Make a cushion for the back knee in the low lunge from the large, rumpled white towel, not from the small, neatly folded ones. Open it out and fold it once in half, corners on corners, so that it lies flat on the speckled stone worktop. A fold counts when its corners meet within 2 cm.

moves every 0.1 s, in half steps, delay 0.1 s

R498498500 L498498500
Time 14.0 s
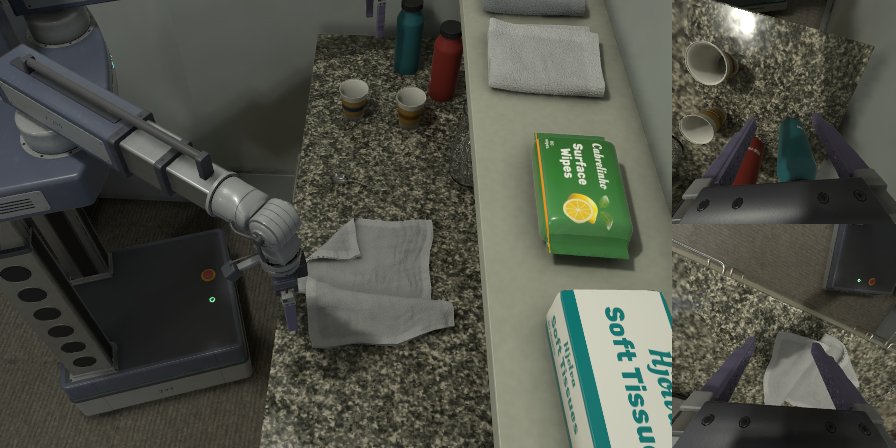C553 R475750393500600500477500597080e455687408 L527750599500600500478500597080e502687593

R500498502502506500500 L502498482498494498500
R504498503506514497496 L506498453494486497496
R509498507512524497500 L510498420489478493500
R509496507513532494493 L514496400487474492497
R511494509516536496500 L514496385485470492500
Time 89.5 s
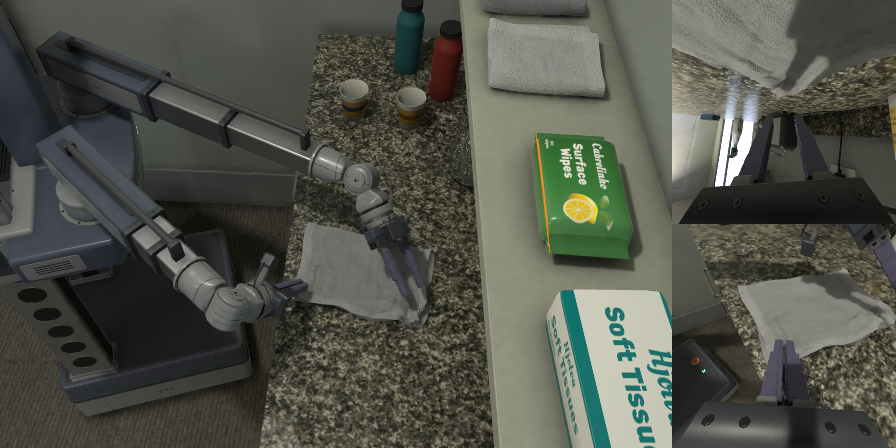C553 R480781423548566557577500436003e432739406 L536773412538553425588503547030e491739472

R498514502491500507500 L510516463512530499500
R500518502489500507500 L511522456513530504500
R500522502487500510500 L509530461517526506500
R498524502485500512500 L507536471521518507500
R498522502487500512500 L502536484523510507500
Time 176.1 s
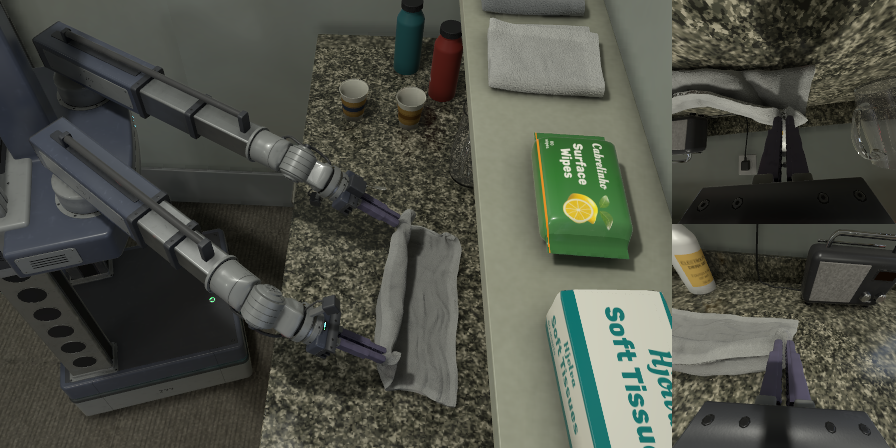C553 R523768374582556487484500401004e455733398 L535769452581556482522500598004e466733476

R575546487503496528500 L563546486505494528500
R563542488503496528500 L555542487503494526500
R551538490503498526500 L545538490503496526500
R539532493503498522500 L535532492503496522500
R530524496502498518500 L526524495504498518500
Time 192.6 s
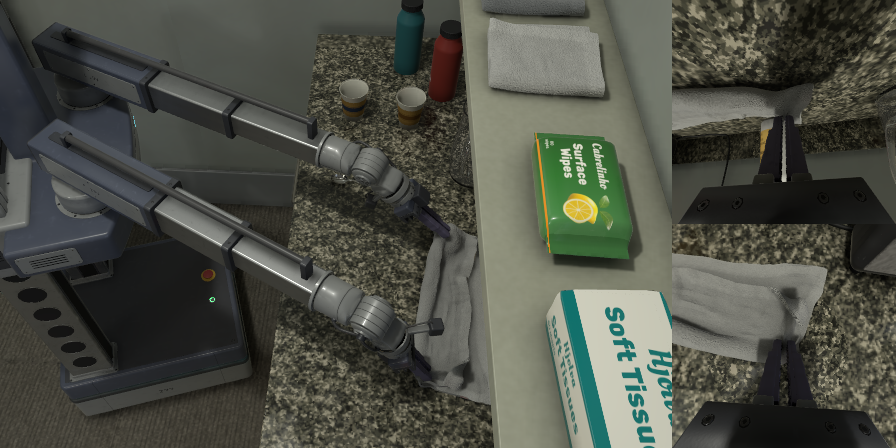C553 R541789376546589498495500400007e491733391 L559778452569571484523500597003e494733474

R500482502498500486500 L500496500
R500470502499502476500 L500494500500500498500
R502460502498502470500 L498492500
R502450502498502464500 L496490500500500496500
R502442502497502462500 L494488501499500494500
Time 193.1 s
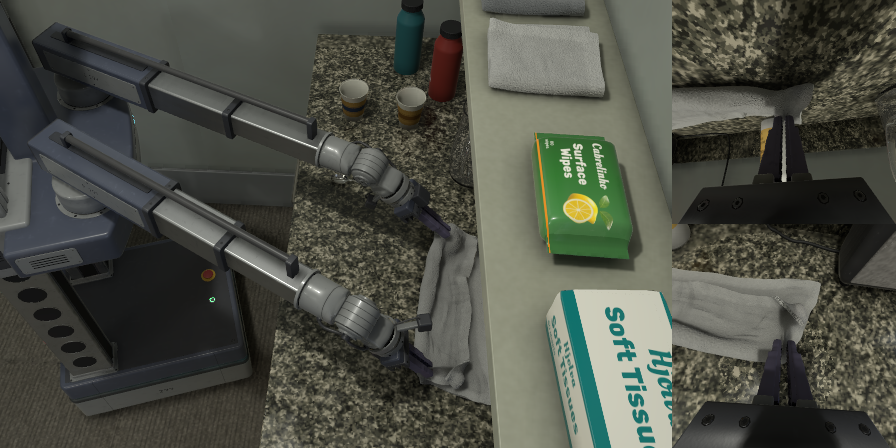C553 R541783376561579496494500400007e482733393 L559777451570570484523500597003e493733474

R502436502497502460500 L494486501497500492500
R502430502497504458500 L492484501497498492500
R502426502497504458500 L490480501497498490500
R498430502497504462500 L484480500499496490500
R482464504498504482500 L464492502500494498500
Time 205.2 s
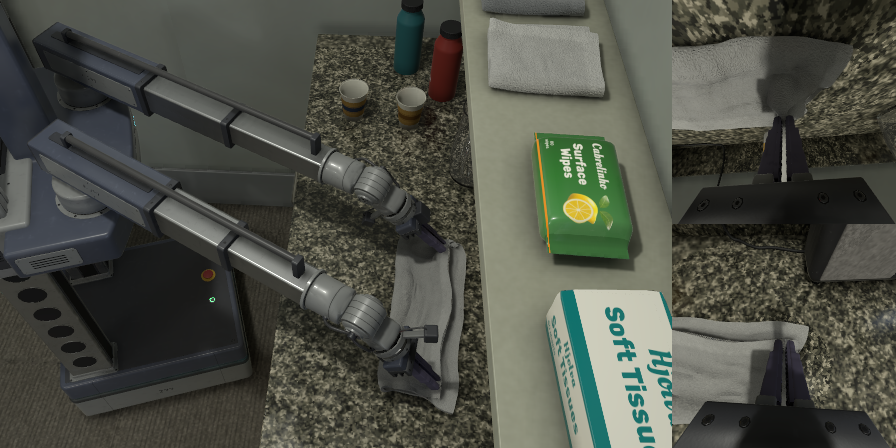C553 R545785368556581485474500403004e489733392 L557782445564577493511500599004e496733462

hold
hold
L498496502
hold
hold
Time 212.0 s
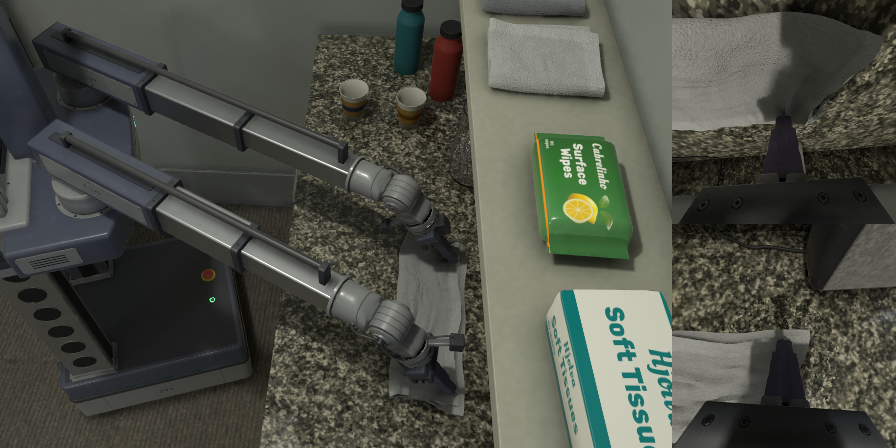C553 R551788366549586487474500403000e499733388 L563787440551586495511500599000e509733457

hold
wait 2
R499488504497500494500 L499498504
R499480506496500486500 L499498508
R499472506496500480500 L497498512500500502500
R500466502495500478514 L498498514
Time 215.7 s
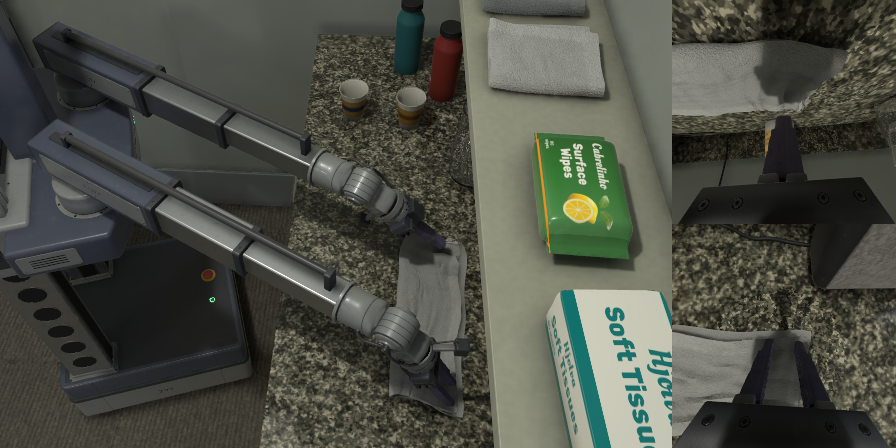C553 R551789365547588491481500402030e501733384 L555778444570571492511500599000e490733463

R501496494500488500500
hold
hold
hold
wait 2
R498490502497500494500 L496494502500500498520
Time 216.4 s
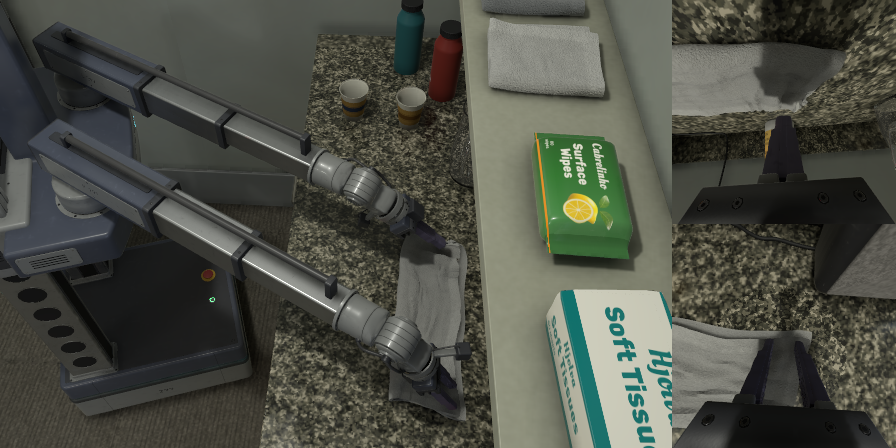C553 R551789364547588494488500401030e501733382 L555778444570571492511500599000e490733463

R498484502497500488500 L494492503500500498540
R496474502498500480500 L490490501500500496500
R494466503497500476506 L484486502499500494540
R486458502496500470500 L476482503499500492540
R474452505496500468520 L470480506499500490540
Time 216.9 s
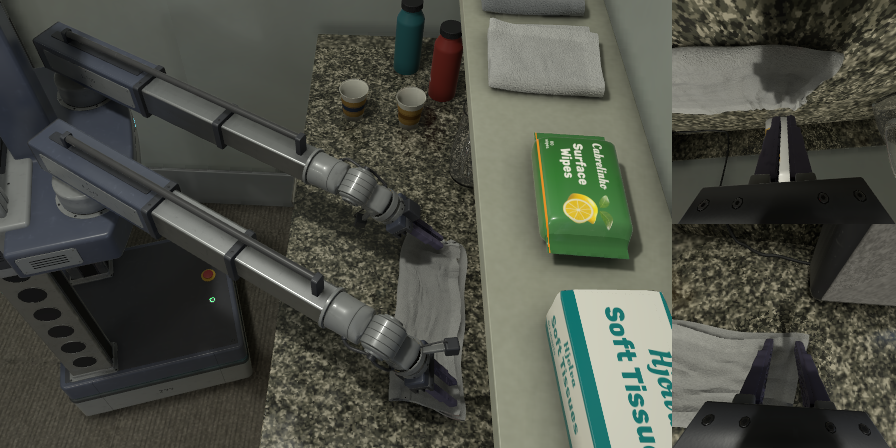C553 R551784364560580492488500401031e493733384 L553776444573568492511500599017e486733464

R455448508496500466500 L461476507499500488533
R437446512496500468500 L451472510498500484500
R417446512496500470500 L439468512498500484500
R403446514496500470500 L431464513498500482500
R393448515497500472500 L423464512498500482500
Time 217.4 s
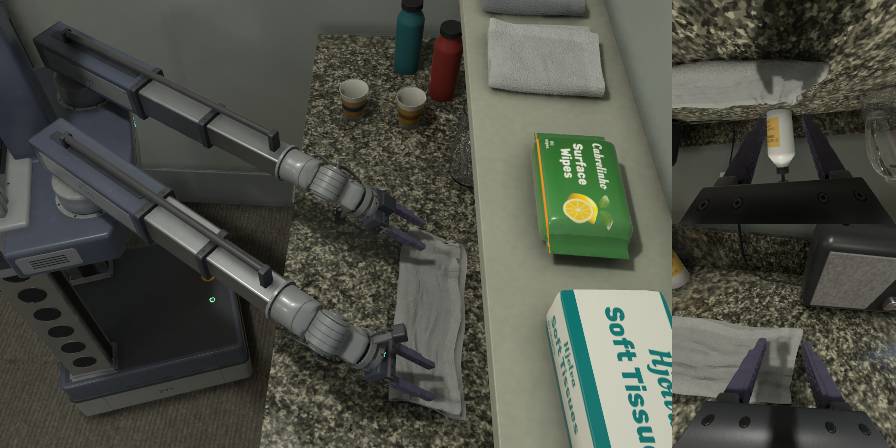C553 R535772366578562490488500401050e467733388 L541770446581559491511500599050e470733467

R391450517497500474500 L419462512498500482500
R395454517497500476500 L419464512498500482500
R407458513498500480500 L425466511498500484500
R427466511498500484500 L439474512499500488500
R451476508499500490500 L457480507499500492500
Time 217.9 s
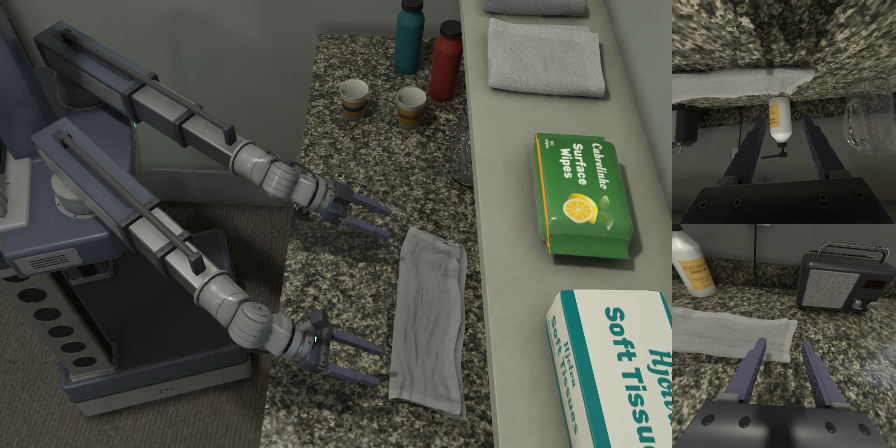C553 R512763369588547489488500401050e440733395 L523763449588547490511500599050e449733471

R474486505499500494500 L477488507
L490494503500500498500
R498496502
hold
hold
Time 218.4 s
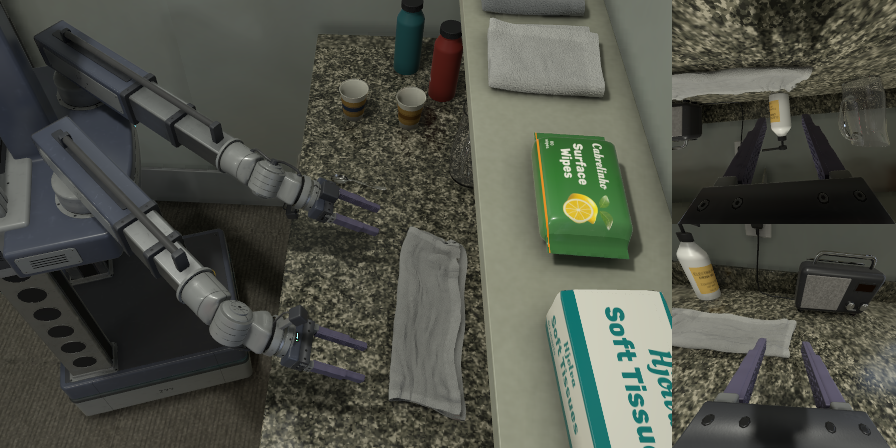C553 R509761369589544489488500401050e436733395 L520762449589545490511500599050e446733472

L500498502
hold
hold
hold
hold
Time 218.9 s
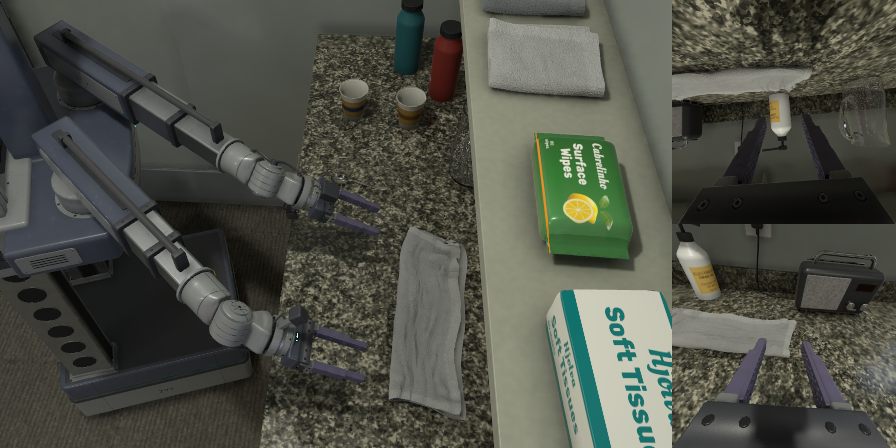C553 R509761369589544489488500401050e436733395 L520762449589545490511500599050e446733472

done
